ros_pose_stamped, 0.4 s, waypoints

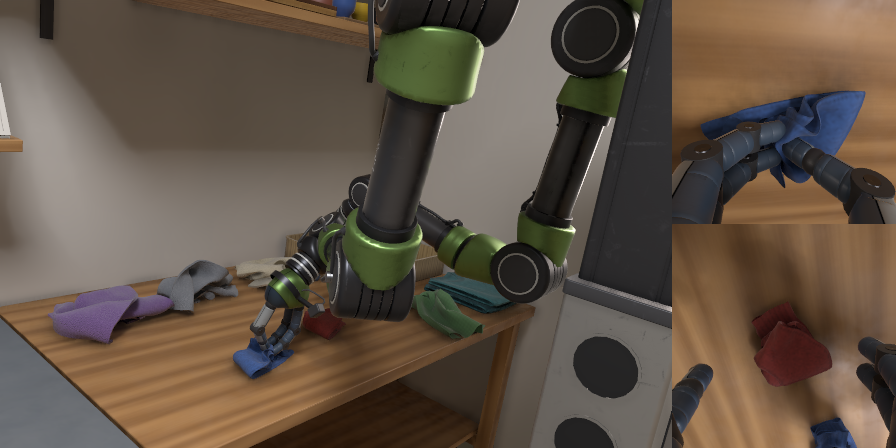R 526 -215 99, 0 0 -100, -99 14 0, 116, tips 0 -67 145, 12 67 147, -12 67 147. L 473 16 37, 16 14 -98, 4 99 15, 0, tips 0 7 142, 12 -7 144, -12 -8 144. Base. Camera -266 745 533, 63 -74 -23, -74 -66 13
right_pose: {position: {x: 0.5259, y: -0.2148, z: 0.0991}, orientation: {x: -0.656, y: 0.755, z: -0.001, w: 0.002}}
right_gripper: {position: 0.1165}
right_thumb: {thumb_x: 0.0000, thumb_y: -0.0671, thumb_z: 0.1455}
right_index: {index_x: 0.0115, index_y: 0.0665, index_z: 0.1469}
right_middle: {middle_x: -0.0115, middle_y: 0.0665, middle_z: 0.1469}
left_pose: {position: {x: 0.4734, y: 0.0161, z: 0.0372}, orientation: {x: 0.024, y: 0.994, z: 0.072, w: 0.077}}
left_gripper: {position: 0.0000}
left_thumb: {thumb_x: 0.0000, thumb_y: 0.0072, thumb_z: 0.1416}
left_index: {index_x: 0.0115, index_y: -0.0072, index_z: 0.1445}
left_middle: {middle_x: -0.0115, middle_y: -0.0083, middle_z: 0.1444}
base: {forward: 0.0000, left: 0.0000, turn_left: 0.000}

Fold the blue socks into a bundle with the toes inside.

right_pose: {position: {x: 0.5261, y: -0.2148, z: 0.0991}, orientation: {x: -0.656, y: 0.755, z: -0.001, w: 0.002}}
right_gripper: {position: 0.1154}
right_thumb: {thumb_x: 0.0000, thumb_y: -0.0662, thumb_z: 0.1456}
right_index: {index_x: 0.0115, index_y: 0.0664, index_z: 0.1470}
right_middle: {middle_x: -0.0115, middle_y: 0.0664, middle_z: 0.1470}
left_pose: {position: {x: 0.4733, y: 0.0132, z: 0.0372}, orientation: {x: 0.023, y: 0.994, z: 0.069, w: 0.082}}
left_thumb: {thumb_x: 0.0000, thumb_y: 0.0032, thumb_z: 0.1408}
left_index: {index_x: 0.0115, index_y: -0.0038, index_z: 0.1431}
left_middle: {middle_x: -0.0115, middle_y: -0.0050, middle_z: 0.1430}
base: {forward: 0.0006, left: 0.0004, turn_left: -0.001}
